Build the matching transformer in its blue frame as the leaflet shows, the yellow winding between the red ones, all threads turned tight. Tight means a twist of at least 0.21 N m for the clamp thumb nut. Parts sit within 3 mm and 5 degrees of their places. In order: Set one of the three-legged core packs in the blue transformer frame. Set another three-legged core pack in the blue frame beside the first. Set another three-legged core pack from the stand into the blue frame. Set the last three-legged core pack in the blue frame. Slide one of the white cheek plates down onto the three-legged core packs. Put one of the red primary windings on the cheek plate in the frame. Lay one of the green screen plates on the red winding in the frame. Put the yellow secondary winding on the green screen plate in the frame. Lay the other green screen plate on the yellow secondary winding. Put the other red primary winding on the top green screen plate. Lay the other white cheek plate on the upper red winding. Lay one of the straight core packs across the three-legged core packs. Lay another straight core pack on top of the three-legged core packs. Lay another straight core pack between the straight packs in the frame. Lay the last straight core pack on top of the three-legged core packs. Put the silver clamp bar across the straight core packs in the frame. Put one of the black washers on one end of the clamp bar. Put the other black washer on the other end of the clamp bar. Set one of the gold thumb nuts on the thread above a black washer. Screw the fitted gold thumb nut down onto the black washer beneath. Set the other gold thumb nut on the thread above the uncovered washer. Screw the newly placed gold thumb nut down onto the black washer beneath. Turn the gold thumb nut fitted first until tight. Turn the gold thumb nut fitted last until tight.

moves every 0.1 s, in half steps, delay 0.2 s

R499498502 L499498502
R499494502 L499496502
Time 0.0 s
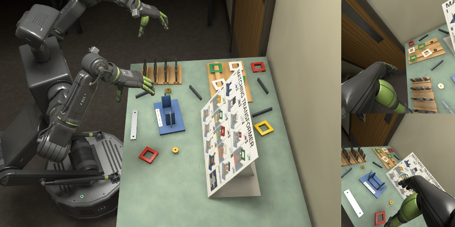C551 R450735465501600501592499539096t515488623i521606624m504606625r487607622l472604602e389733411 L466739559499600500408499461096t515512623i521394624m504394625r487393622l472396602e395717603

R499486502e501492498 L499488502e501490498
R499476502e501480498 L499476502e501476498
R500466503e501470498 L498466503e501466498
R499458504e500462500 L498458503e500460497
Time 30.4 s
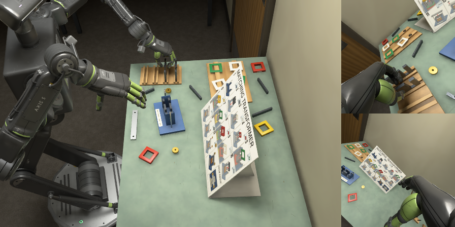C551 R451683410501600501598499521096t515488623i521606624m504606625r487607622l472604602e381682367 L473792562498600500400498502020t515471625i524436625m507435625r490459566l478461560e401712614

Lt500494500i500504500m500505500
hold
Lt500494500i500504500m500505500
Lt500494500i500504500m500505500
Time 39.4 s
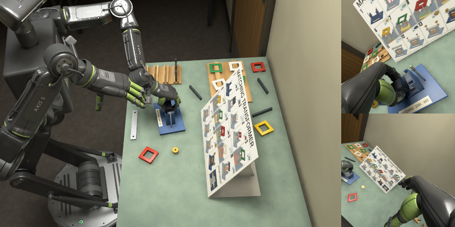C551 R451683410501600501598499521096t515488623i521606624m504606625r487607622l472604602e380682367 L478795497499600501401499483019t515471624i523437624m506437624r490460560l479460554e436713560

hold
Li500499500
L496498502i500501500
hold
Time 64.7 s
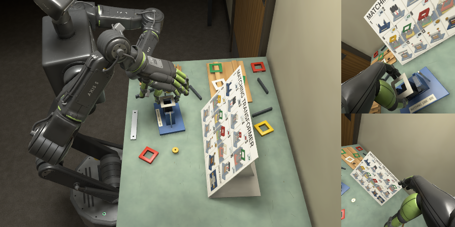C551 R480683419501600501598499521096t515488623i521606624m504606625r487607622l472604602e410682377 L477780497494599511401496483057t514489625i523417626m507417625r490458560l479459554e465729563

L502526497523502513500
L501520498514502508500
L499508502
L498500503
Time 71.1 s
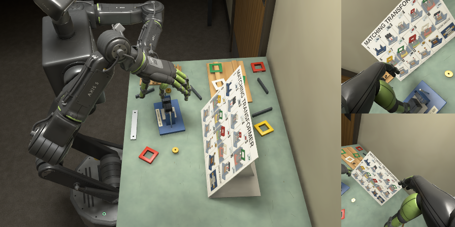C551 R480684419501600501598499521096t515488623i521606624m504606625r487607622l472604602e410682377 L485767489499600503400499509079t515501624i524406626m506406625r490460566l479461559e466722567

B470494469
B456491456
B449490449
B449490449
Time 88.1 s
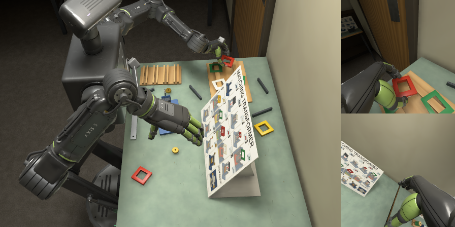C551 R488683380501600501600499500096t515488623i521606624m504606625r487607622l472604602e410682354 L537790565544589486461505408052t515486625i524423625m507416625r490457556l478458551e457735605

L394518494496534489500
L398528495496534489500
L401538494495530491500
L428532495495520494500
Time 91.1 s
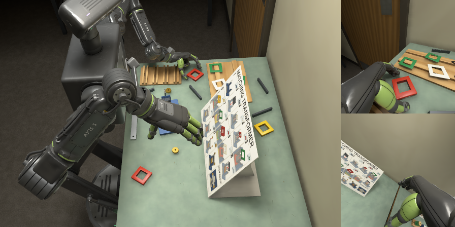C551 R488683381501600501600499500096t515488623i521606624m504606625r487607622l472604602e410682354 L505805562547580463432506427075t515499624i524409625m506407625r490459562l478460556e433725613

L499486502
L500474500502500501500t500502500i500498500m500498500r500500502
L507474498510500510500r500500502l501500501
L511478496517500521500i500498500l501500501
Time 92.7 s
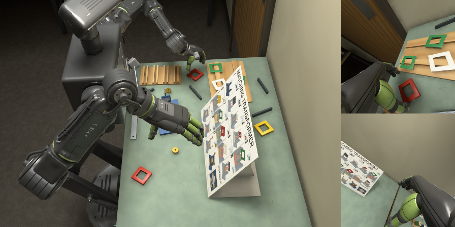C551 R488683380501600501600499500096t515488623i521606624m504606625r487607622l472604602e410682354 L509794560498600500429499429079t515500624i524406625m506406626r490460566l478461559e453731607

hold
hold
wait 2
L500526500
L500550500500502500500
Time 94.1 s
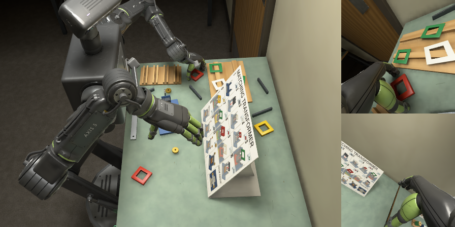C551 R488683380501600501600499500096t515488623i521606624m504606625r487607622l472604602e410682354 L508806560498600500429499430079t515500624i524406625m506406626r490460566l478461559e454736606

Lt500487500i500513500m500512500
Li500513500m500512500
Lt500493500i500501500m500507500
Li500501500m500500499l501500499
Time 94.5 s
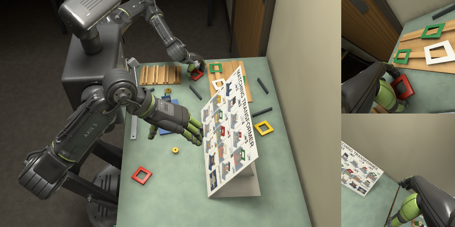C551 R488683380501600501600499500096t515488623i521606624m504606625r487607622l472604602e410682354 L508806560498600500429499430059t515491624i524417625m506417626r490460566l478461559e454736606

Lt501493500i500503500m500500499r500500497l501500498
L499498502t501490500i500505500m500503499l501500497
L499494502r500500497
L499488502t500489499i499507499m500507499r500500497l501500498
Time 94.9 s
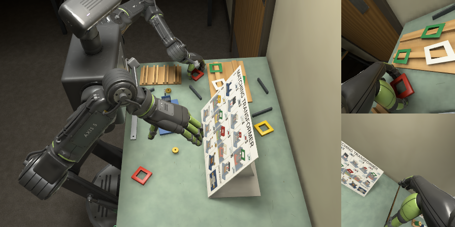C551 R488683380501600501600499500096t515488623i521606624m504606625r487607622l472604602e410682354 L508806560498600500429499430057t515489625i524417625m506417625r490460564l479461558e454736606

L500480500i499508500r500500497l501500498
L500472500l500500498
L498458499r500500497l500500498
L497452500t501488499l500500498
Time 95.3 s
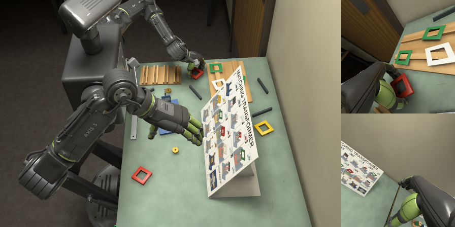C551 R488683380501600501600499500096t515488623i521606624m504606625r487607622l472604602e410682354 L509802560499600500429499430056t515489625i524418626m507418625r490460561l479460555e453734606

L499466502
Lr500499498l500499498
hold
L500498500
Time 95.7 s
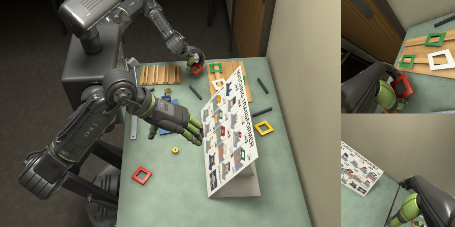C551 R488683380501600501600499500096t515488623i521606624m504606625r487607622l472604602e410682354 L508796560498600500429499430056t515489625i523418626m507418625r490460558l478460552e453732607

L500492500r500499499l500499499
L500456500
L500418500
L499400502r500498499
L499402502e502462507
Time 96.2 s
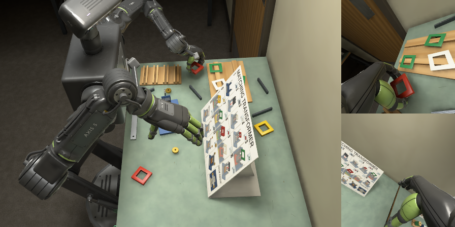C551 R488683381501600501600499500096t515488623i521606624m504606625r487607622l472604602e410682354 L509790560499600500429499430056t515489625i523418626m507418625r490459557l478459551e452729608

L499410502
L500424500
L500454500
hold
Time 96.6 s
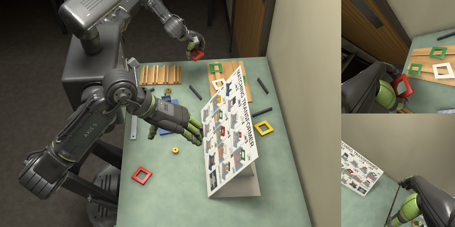C551 R488683380501600501600499500096t515488623i521606624m504606625r487607622l472604602e410682354 L509770560499600500429499430056t515489625i523418626m507418625r490457556l478459551e453723609

hold
hold
hold
hold
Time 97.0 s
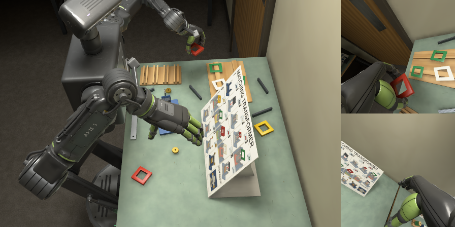C551 R488683380501600501600499500096t515488623i521606624m504606625r487607622l472604602e410682354 L509767560498600500429499430056t515489625i523418626m507418625r490457556l478459551e453722609

B494498497
B483495491
B470491484
B458488479
B449485474
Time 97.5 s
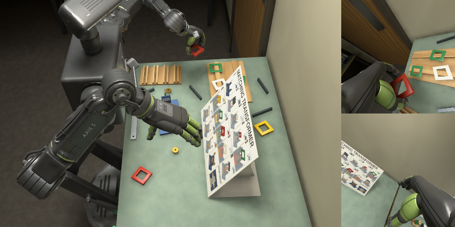C551 R484684379500600500600500499096t515488623i521606624m504606625r487607622l472604602e401683352 L507768558498600500428498431056t515489625i523418626m507418625r490457556l478459551e450722606

B444484471
B442483470
B441484470
B444485471
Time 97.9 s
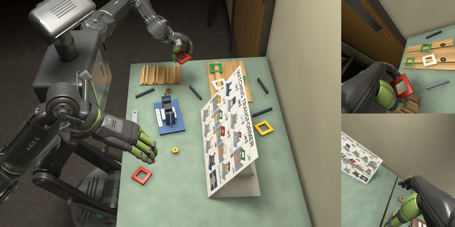C551 R450683367501600501600499491096t515488623i521606624m504606625r487607622l472604602e367683347 L489766544499600500422499437056t515489625i523418626m507418625r490457556l478459551e437722597

B450486474
B459488478
B469491483
B480494490
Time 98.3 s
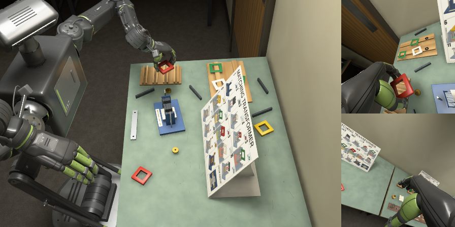C551 R418683358501600501598499483096t515488623i521606624m504606625r487607622l472604602e335683346 L471767532499600500418499443056t515489625i523418626m507418625r490457556l478459551e424722589

hold
hold
L508502496t500488499i500506499m499505500 B500500500
L517504465504510505500
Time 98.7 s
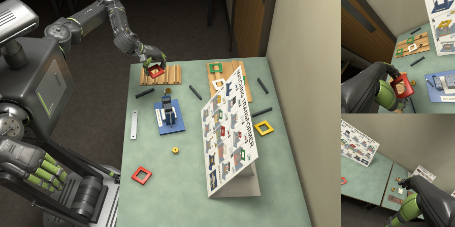C551 R408683356501600501598499480096t515488623i521606624m504606625r487607622l472604602e328682346 L465767528499600500416499446056t515489625i523418626m507418625r490457556l478459551e421722587

L522504431505520509500
L529512414509526512500
L533522414513530513500
L534532420513532513500
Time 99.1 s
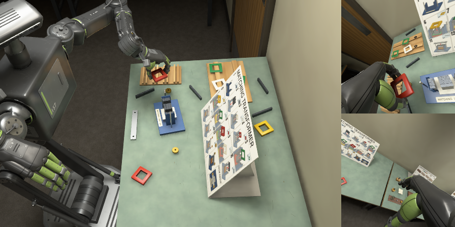C551 R408683356501600500598499480096t515488623i521606624m504606625r487607622l472604602e327683346 L469768519494600503411496454056t514489624i524418625m506418626r490457556l478459551e433727577

L529540426513530513500
L527552432511528511500e542518436
L522556439508524509500
L512534464505514504500
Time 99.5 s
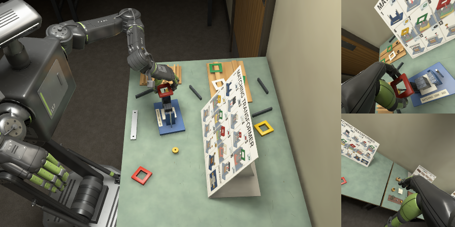C551 R409684356501600500598499480096t515488623i521606624m504606625r487607622l472604602e327682346 L476776502486598516404490474056t514489624i524418625m506418626r490457556l478459551e444731561

hold
L498498503
hold
hold
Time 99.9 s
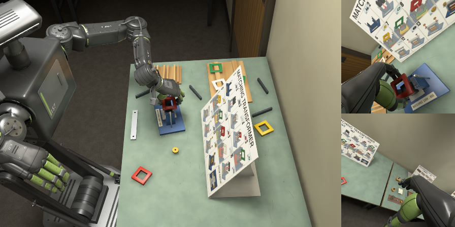C551 R409684356501600501598499480096t515488623i521606624m504606625r487607622l472604602e327683346 L478783495484597521402488482056t514489624i524418625m506418626r490457556l478459551e446733557

hold
L500504500501500498500
L498510499504500498500
L497512500
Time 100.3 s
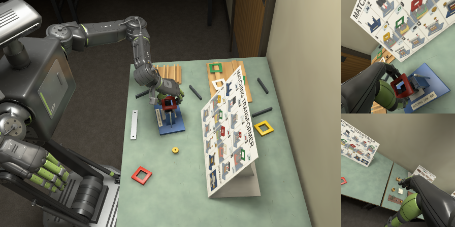C551 R409683356501600501598499480096t515488623i521606624m504606625r487607622l472604602e327682346 L478783496485597520402488482056t514489624i524418625m506418626r490457556l478459551e446733557

L497508500
L498502499
L498500499
L498502499
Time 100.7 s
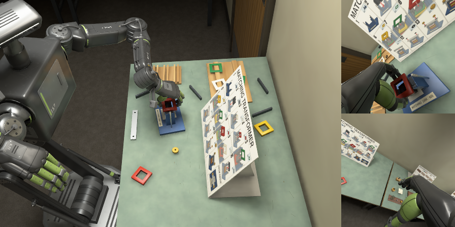C551 R409684356501600501598499480096t515488623i521606624m504606625r487607622l472604602e327683346 L478786495485596522402489482056t514489624i524418625m506418626r490457556l478459551e447735556

L497504500
L494502501501500498500t503488499m501505499
L492500501501502496500
L490500500499502489500
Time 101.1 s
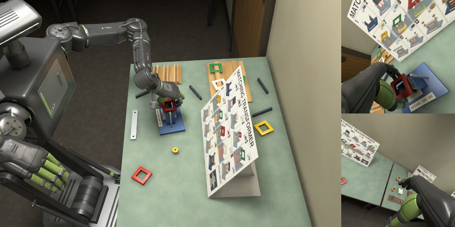C551 R408683356501600500598499480096t515488623i521606624m504606625r487607622l472604602e327683346 L478786495486596522402490482055t513489624i524418625m506418626r490457556l478459551e447735555

L489500501495502481500
L491500505489502484500
L495502509482500491500
L497504510474500495500
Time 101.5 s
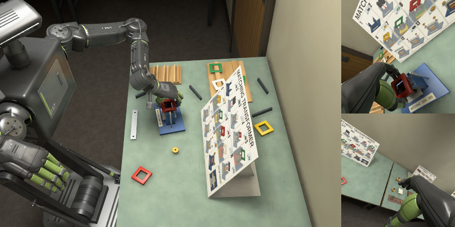C551 R409683356501600501598499480096t515488623i521606624m504606625r487607622l472604602e327683346 L477786495495598520401499483055t514488624i524418625m507417626r490457556l478459551e445736559

L497506510469500494500
L498504509480500497500
L498504506
hold
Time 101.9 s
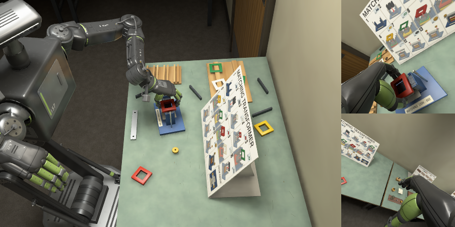C551 R408683356501600501598499480096t515488623i521606624m504606625r487607622l472604602e327683346 L477787496500600502401500483055t515488624i524418625m507418625r490457556l478459551e438736567

L498504503500500500500
hold
L498500503
L500484503
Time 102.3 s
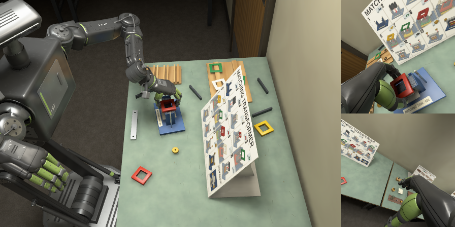C551 R408684356501600501598499480096t515488623i521606624m504606625r487607622l472604602e327683346 L477787496500600500401500483055t516488624i524418625m507418625r490457556l478459551e438736568

L500470503e506482502
L500472503
L499486502
hold
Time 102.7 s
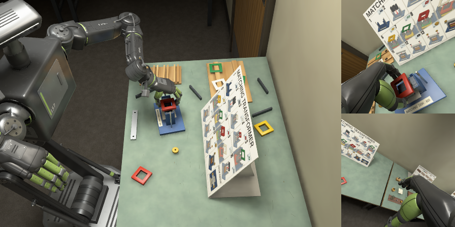C551 R409683356501600501598499480096t515488623i521606624m504606625r487607622l472604602e327682346 L477783496500600500401500483055t516488624i524418625m507418625r490457556l478459551e439734568

hold
L502484501508500506500
L503470500516498512500
L504472495521498516500
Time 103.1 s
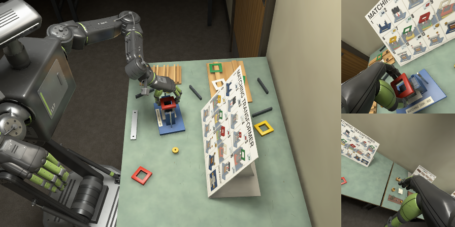C551 R408683356501600501598499480096t515488623i521606624m504606625r487607622l472604602e327683346 L477783496499600501401499483055t516488624i524418625m507418625r490457556l478459551e440733567

L504488495522500517500
L504510495522502517500
L502526497521500516500
L500520500513500510500
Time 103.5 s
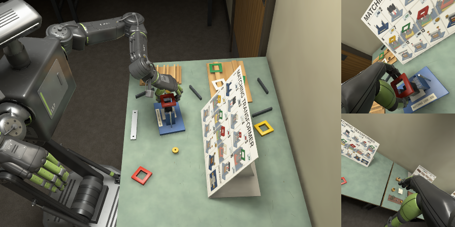C551 R409684356501600501598499480096t515488623i521606624m504606625r487607622l472604602e327682346 L478779496487598516402490482055t516488624i524418625m507418625r490457556l478459551e446732558

L499506502t499489499i499507500
hold
hold
hold
